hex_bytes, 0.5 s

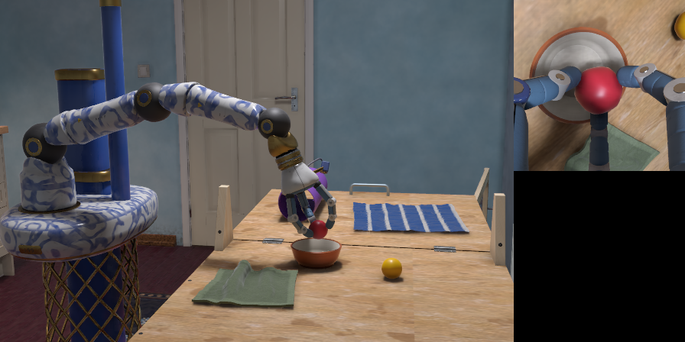R 130 399 1444, 38 91 -16, 10 -21 -97, 37, tips 0 -26 146, 23 13 146, -24 14 146. Camera 484, 0 18 98, 100 2 0

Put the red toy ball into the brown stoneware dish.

7937C1A17800800800D6F800800800800800800800800800
